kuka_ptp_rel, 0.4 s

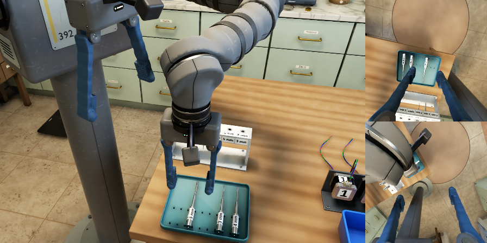R joints 108 37 -83 118 -111 122 -150, 399 -115 326, 0 0 -100, 19 -98 0, 124. L joints 86 11 -92 91 120 -107 -122, 494 -41 126, 0 0 -100, -83 -56 -1, 59. Camera 777 -346 590, -56 56 -60, 71 70 -1

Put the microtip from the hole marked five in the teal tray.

L: PTP_REL {A1 0.07, A2 0.06, A3 0.02, A4 0.10, A5 0.08, A6 -0.05, A7 0.06}
L: GRIP(60.2)
